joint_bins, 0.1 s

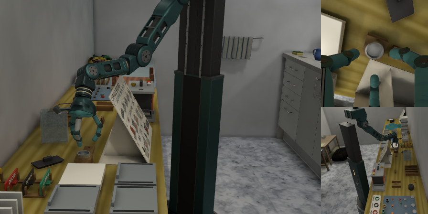R joints 0 36 51 26 -56 138, 629 36 104, 0 0 -100, -84 -55 0, 64, tips 0 -40 152, 35 20 152, -35 20 153. Torso joints 799. Base. Camera 1470 1143 620, -72 -63 -27, -66 75 3

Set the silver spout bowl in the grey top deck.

128 128 127 128 129 127 110 128 128 128 128 128 128 128 128 128 127 128 128 128
